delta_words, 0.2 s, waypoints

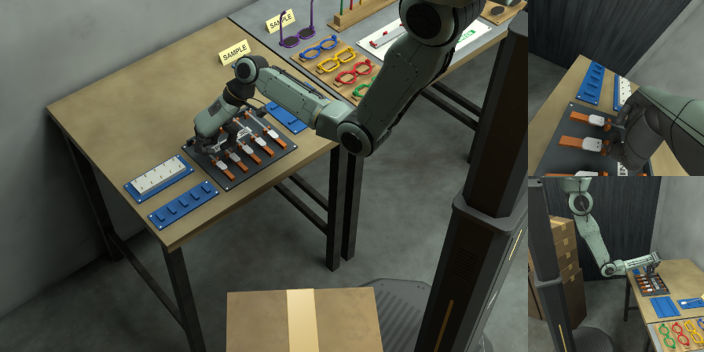R -185 1292 1225, 1 100 0, -94 1 -33, 4, tips 22 39 128, 24 73 130, 8 52 89, -13 48 80. Base. Camera 1324, -3 75 66, 100 5 0

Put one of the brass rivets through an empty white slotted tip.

R left 83 up 1 near 25 cw 8 tipleft 1 open 1t501501500i500500500m500501500r500499500
